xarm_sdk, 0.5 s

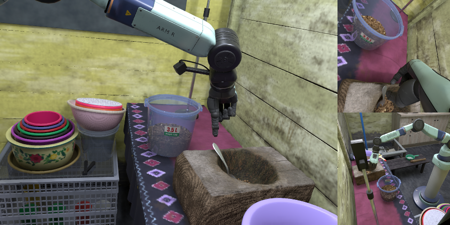R 758 -115 183, 7 -24 -97, 40 89 -20, 7, tips 15 31 125, 16 63 126, 6 43 74, -10 41 66, -22 39 59. Camera 451 -744 493, 24 90 -37, 97 -21 12
arm.set_servo_cartesian([758.3, -115.3, 183.4, -168.6, 9.4, 157.7])
arm.set_gripper_position(65)
arm.move_thumb(15.3, 30.6, 124.6)
arm.move_index(15.7, 62.7, 125.7)
arm.move_middle(6.5, 43.2, 73.9)
arm.move_ring(-9.7, 40.6, 65.7)
arm.move_little(-21.7, 39.2, 59.3)

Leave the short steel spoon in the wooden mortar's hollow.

arm.set_servo_cartesian([754.1, -100.8, 174.4, -147.3, 10.9, 189.5])
arm.set_gripper_position(68)
arm.move_thumb(15.4, 30.2, 124.7)
arm.move_index(15.6, 62.9, 125.8)
arm.move_middle(6.5, 43.2, 74.0)
arm.move_ring(-9.7, 40.6, 65.8)
arm.move_little(-21.5, 39.3, 59.4)
